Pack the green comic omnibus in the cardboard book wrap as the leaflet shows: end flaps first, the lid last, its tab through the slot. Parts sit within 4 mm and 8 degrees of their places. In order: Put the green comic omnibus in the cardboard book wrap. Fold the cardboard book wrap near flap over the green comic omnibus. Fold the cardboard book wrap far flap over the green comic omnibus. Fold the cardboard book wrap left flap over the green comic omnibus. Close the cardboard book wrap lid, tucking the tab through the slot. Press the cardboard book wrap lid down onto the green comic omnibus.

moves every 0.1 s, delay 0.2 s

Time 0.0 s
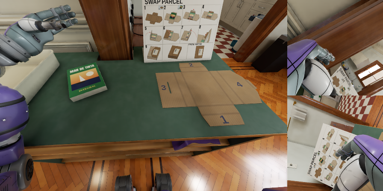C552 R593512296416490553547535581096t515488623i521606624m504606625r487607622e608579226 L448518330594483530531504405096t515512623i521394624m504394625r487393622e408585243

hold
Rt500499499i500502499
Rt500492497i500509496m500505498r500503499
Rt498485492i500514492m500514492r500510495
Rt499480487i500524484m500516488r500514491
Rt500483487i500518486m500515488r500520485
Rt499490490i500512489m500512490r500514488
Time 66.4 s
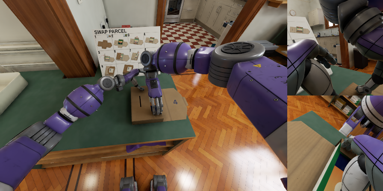C552 R518609322502600499516499401096t516465607i521628608m505630609r488630605e560537301 L505598349570570511462551423079t517499625i521405626m504405626r487404621e419581265

R475477509512498504500 L501503499503501502500t496504499
R469485506514498504500t499500500 L501503498504501502500
R470499500514498503500 L501501498504502502500t495505499
R479503497512497503500 L501491498505502502500t494506499
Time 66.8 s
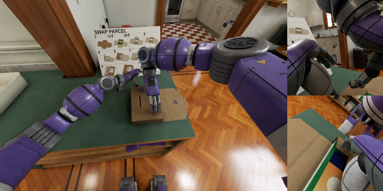C552 R512603325498599510518510402096t516465608i521628608m504629610r488630605e558532302 L505598349569571512460552424079t518499625i521405626m504405626r487404621e418581265

R491497498511496502500m500500499e505488500 L500482499505502502500
R495497498510494500500m497499501e503488500 L494484501507502505500t498503499
R494498498508493498500m496498502e495491501 L487494502508502509500t502499500
R493500498505492498500 L482501503508502511500t503498501
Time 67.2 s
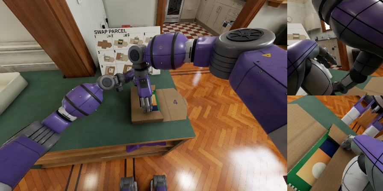C552 R504602325495596526523527406096t515465608i521628608m507631608r488630605e558528302 L505593348567572515456555429084t512504624i521405626m504405626r487404621e416579266

R493501499503492499500 L481505503508501510500
R495501499503493499500m496497503 L487516500505500506500
R496499497504494499500 L493525497502500503500e497503493
R498487486507493500500m496496503 L497519498t500499500e499503496
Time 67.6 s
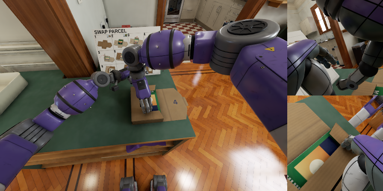C552 R502601324494595530534530411096t515465608i521628608m506631608r488630605e555527302 L498595349557579523447556436082t515502625i521405626m504405626r487404621e413577264

R501477477510492501500
R502480483507494502500m500500499 L503513499500500501500t496507499
R502492494m502502499 L504512500t494510498
Lt494511498
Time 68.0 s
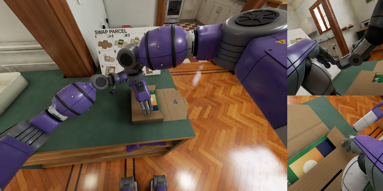C552 R501594318490591539543540419096t515465608i521628608m502627611r488630605e559520302 L496598349555580523446555436074t519494626i521405626m504405626r487404621e412576265

Rm502501499 Lt493513498
Lt492513498
Lt492514497
R500501503 Lt491515497
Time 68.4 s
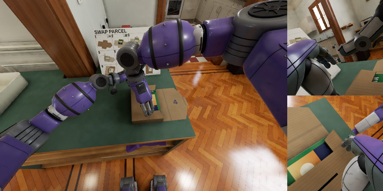C552 R501594317489591540544540420096t515465608i521628608m504629610r488630605e559520302 L496598349555581523446555436075t519495625i521405626m504405626r487404621e412576265

L502512499501500499500t491516496
R500501503 Lt490517497
Lt490517496
Lt490518496
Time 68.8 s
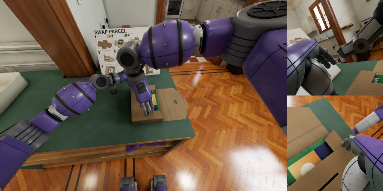C552 R501594318489591539544540419096t515465608i521628608m504629609r488630605e559520302 L496597349555580523446555436077t517497625i521405626m504405626r487404621e412576265

Lt490519495
R510500505500495499500t500506505i500495504m500495504r500494505 L501513499501501500500t489519495
R529501512500486496500t500511509i500489509m500489509r500489509 L502513498503502502500t489520495
R544503517499480495500t500512509i500489509m500489509r500488509 L502513498505502503500t489520494
R549505518499477495500t500509506i500489509m500489509r500488509 L502513498506503503500
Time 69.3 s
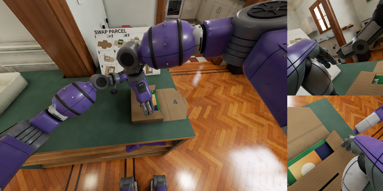C552 R504594319488591539548540422096t515468610i521626610m504626611r488627608e563520301 L496597349555580524446556437077t517497625i521405626m504405626r487404621e412576265

R549508516499477495500i500488508m500488508r500488508 L501514497505503503500
R548511515499477494500t500503501i500486507m500488506r500488506e531496490 L501514498505503503500t489517495
R548514514499477494500t500503502i500484505m500487504r500487503e530498489 L501513498505502503500t489515495
R548515513500477494500t500505503i500487503m500488502r500487501e529499488 L501513499504502502500t489513496
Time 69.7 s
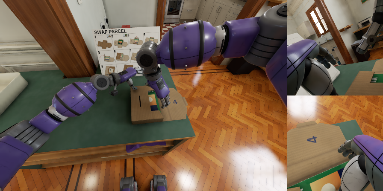C552 R524596325483593533573535441096t515479618i521612622m504612623r488611620e576519298 L497597348552581527442557442078t516498624i521405626m504405626r487404621e411576265

R549517512500478494500t500508504i500491500m500489500r500489500 L500513500503502501500t490513496
R548516511500478495500t500509504i500491500m500488500r500487500 L500512500503502501500t489513496
R550517510499477495500t500511503i500489500m500489500r500488500
R550517509500476495500t500510502i500488500m500488500r500487500
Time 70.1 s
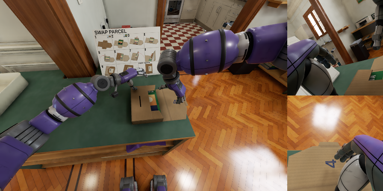C552 R544603330480594527591528469095t515486622i521595625m504596625r488596621e589520292 L497598348551581529439558446077t517497624i521405626m504405626r487404621e411576265

R539513507500481496500t500509501i500490500m500489500r500495500e528510481
R519507504t500510500i500496500m500495500r500495500e514509490
R504502502500498499500t500511500i500498500m500496500e504504497
Rt500510500
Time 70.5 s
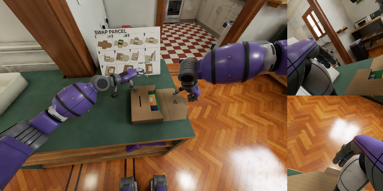C552 R562608332479596520597522497069t515498625i521581625m504582625r488583621e599522285 L497597348550581530439558446077t516497623i521405626m504405626r487404621e411576264

Rt500510500 Lt488513497
Rt501509500i500493499m500497499
Rt500501500i500499500m499500500
R499509500499497500500t500501500
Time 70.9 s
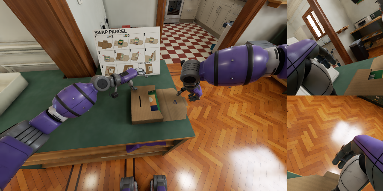C552 R562608332479596521598522497056t515509625i521581625m504580625r488581621e599523285 L497598348550581530439558446077t516498623i521405626m504405626r487404621e411576264

R497524499497491501500
R495527498496489500500m500501500
R491516499 L500512501502501501500
R487504500499498494500
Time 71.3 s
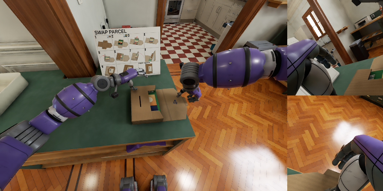C552 R561615331477596516597522504052t515513625i521579625m503580625r488581621e598526286 L497598348550581530439558446077t516498623i521405626m504405626r487404621e411576264

R487499500499499488500
R487498500499499484500t500499500 L500511501
R487498500499499483500t499497500
R489498501499499484500t499496500
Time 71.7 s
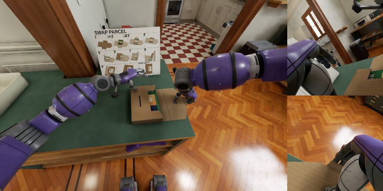C552 R558615331487598514599512508050t516517624i521583626m504581625r488582622e590526292 L497598348550581530438557447077t516498623i521405626m504405626r487404621e411576265

R492498501500500487500t499495500i501496500m501498500r499497500 L500512501502501500500
R493498500500500492500t499493501
R493498500i501497500 Lt488513497
R493499500500500501500t499495500r500498500
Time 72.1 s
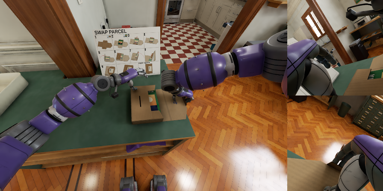C552 R555614331505599513599494509050t515517624i521581626m504581625r488581622e582527296 L498598348550581530438558447077t516498623i521405626m504405626r487404621e411576265

R494501501500500505500m500498500
R496502501500500508500t500500499i499498499m500499499 L500511501502501499500
R498503501501500509500t501507499i499497499m500498499
R499504501501500508500t501509500i499497500r501499500
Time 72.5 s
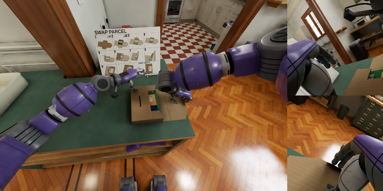C552 R553613330503599514599495509055t514510624i522579626m505581626r487580622e582527296 L498598348550581530438558447077t516497623i521405626m504405626r487404621e411576265

R500504501500500508500t500501500i500502500m499498500r501501500 L499512501502501500500
R501501501500500507500m499497501
R503497501500500506500i500503500e511493494
R506495502499500505500 L500512501501501500500
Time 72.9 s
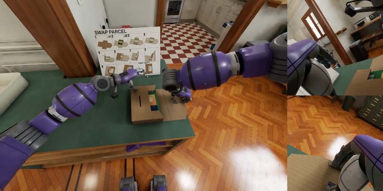C552 R552613330493599515599506509049t515516624i521578625m504582624r488579622e587526293 L497598347550581531438559448077t516497623i521405626m504405626r487404621e411576264

R509495502499500504500m500497500
R511496503500500504500 L500511501502501499500t487513496
R511498503500500504500m500500499
R509500502500500503500
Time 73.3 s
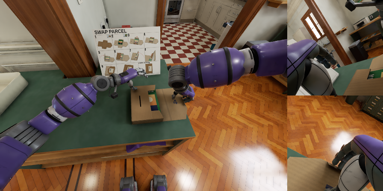C552 R555611330486598514599512509051t515513624i521580625m504579626r488580622e593523290 L498598347551581530437559448077t516497623i521405626m504405626r487404621e411576264

Rm500502500 Lt488513497
hold
hold
Lt488513497
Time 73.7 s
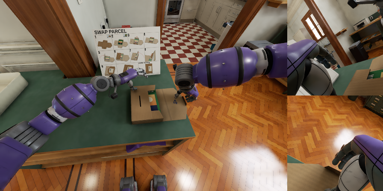C552 R558610330483597515598516510051t515513624i521580625m504580625r488580622e596523288 L497598347551580531438559449077t515497622i521405626m504405626r487404621e411577264

hold
hold
R500508502499500505500
R501518501499499511500 L500511502501501499500
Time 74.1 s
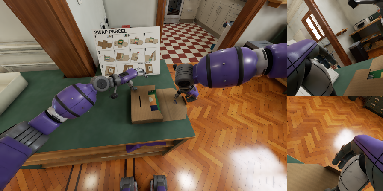C552 R558610330483597515598516509052t515513624i521580625m504580625r488580622e596523288 L497598347551580531438559449077t515497622i521405626m504405626r487404621e411577264

R498517500499498510500
R491509500500497505500 L499511501501501499500
R488496500500497500500 L499511501
R490487500500497497500 L499511501501501499500
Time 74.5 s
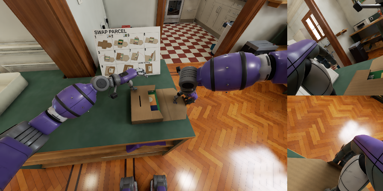C552 R556615330471595513596527512052t515513624i521580625m504580625r488580622e598526286 L497598347552580530438560449077t515497622i521405626m504405626r487404621e411577264

R487473501501496495500 L500511501502501499500t488513497
R479462501501495494500 L500511501502501498500
R470457501502495494500e478475512 L499511501
R465459499501495494500 Lt489513497
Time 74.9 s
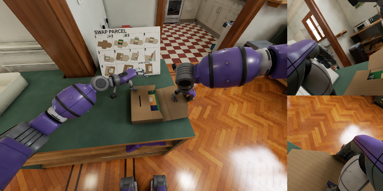C552 R550605330477596513596521517053t515513624i521582625m504580625r488580622e595521288 L497597347554579530439561449077t515497622i521405626m504405626r487404621e411577263

R460463498501495494500 L500511502501501499500
R457468496501495495500i501497501
R452475495501495495500 L500510502501500498500
R449484493501495495500i500497500
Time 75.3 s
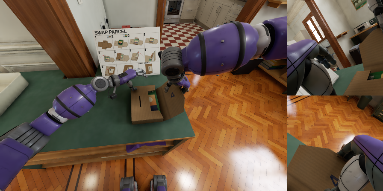C552 R535590328483598514596513524052t515513624i521581625m504580625r488580622e583513294 L497598347555578529440561449077t515497622i521405626m504405626r487404621e412578263

R447494492501494495500e449493514 L499510501502501498500
R447502491501494496500
R452513490501494495500 L499510501501501498500
R459524490500494494500 L500510502501501498500
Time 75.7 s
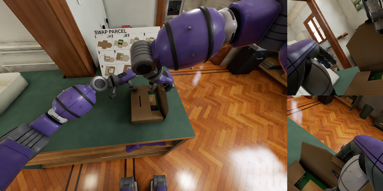C552 R514585324489598515595505532051t515513624i521579625m504580625r488580622e562509300 L497597347557577530441563450076t515496622i521405626m504405626r487404621e411578262

R474534492502495490500 L500510502501501497500t489514497
R489539495505497487500 L499510502501501496500
R499531498505498489500
R502518500503499495500i500501500 L500510501501501498500
